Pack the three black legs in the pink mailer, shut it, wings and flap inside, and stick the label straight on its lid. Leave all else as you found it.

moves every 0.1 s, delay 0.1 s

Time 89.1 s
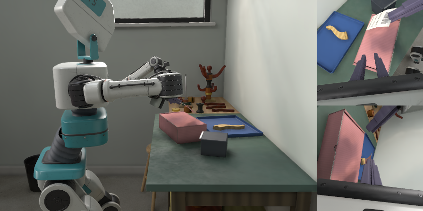C512 R528575599561538570541410513000e514538483 L525583630539582458427500432027e438570671

R492511517504493498500
R497507506502497499500
hold
hold
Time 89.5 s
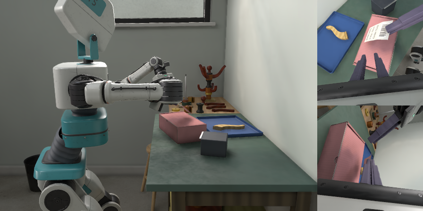C512 R526578604557535575539409513000e514542485 L525583629539582458427500432027e438570671

hold
hold
R500507500
R499513500
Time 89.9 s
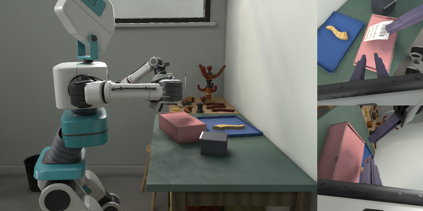C512 R526578604557535575539409513000e514542484 L525583629539582458427500432027e438570671

R498515500
R498515499500500501500
R496514499499500502500
R495512498499500503500e500501501
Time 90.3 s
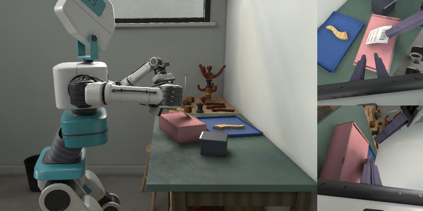C512 R525586604556536574540409513000e514547485 L525583629539582458427500432027e438570671

R495512499499500504500
R496512499499500504500
R496513498498500504500
R497513498498500504500
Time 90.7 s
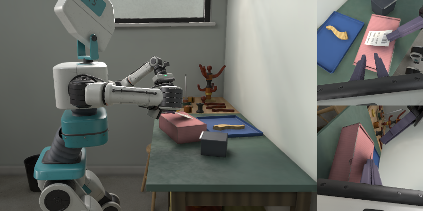C512 R523591603554541574545412515000e514548485 L525583629539582458427500432027e438570671

R498513499498500505500
R499511500498500506500
R499506500
hold
